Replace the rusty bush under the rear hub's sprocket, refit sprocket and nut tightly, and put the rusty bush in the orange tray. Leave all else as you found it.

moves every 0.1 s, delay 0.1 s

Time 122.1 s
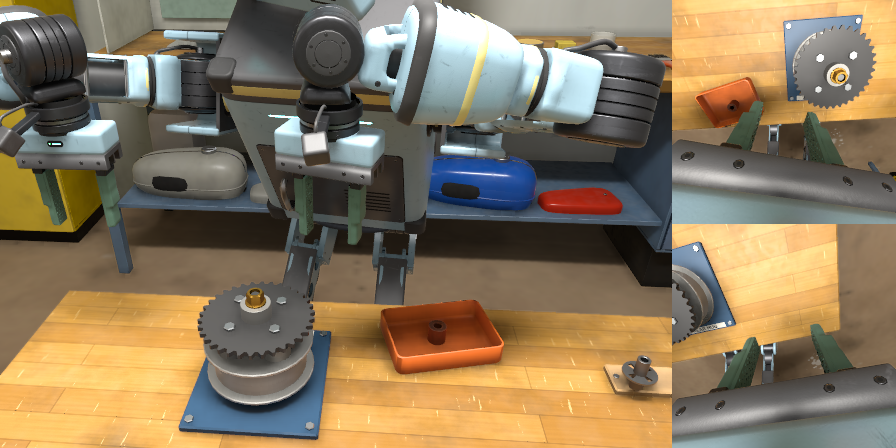C530 R418591410500600500400500508062e367555465 L497584394500600500407500537050e573546401

hold
hold
hold
hold
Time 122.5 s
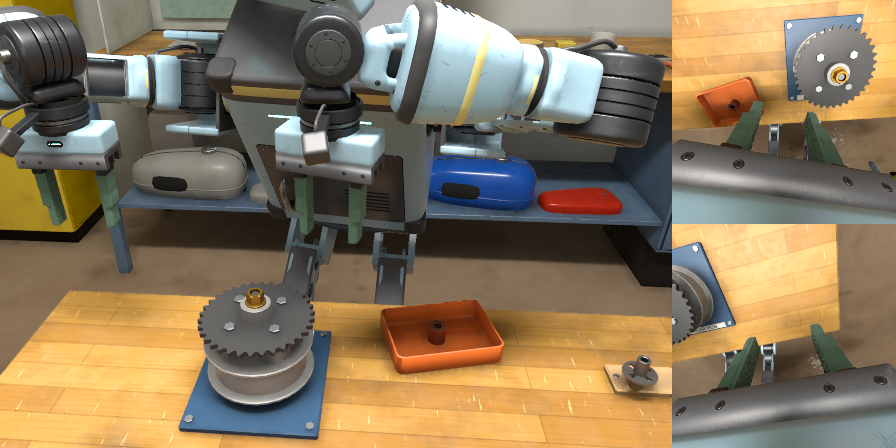C530 R418591410500600500400500508062e367555465 L497584394500600500407500537050e573546401

hold
hold
hold
hold
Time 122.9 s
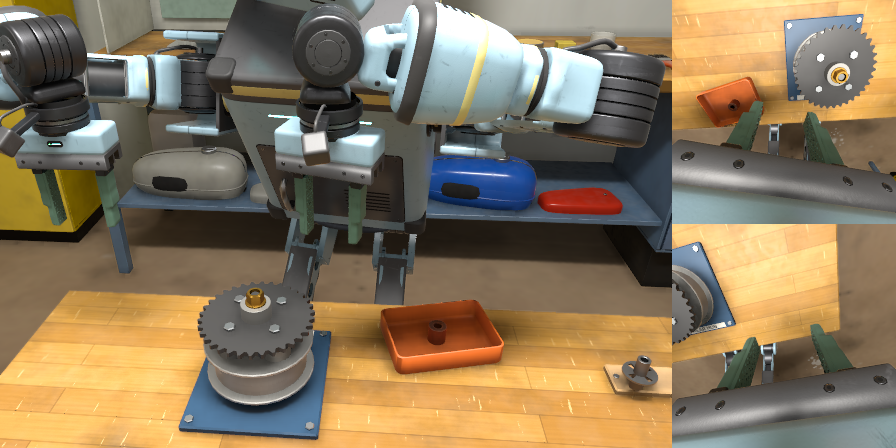C530 R418591410500600500400500508062e367555465 L497584394500600500407500537050e573546401

hold
hold
hold
hold
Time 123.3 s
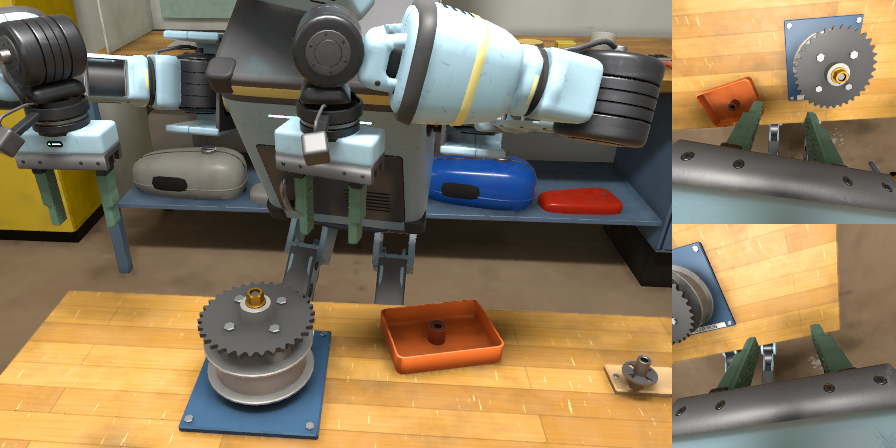C530 R418591410500600500400500508062e367555465 L497584394500600500407500537050e573546401

done
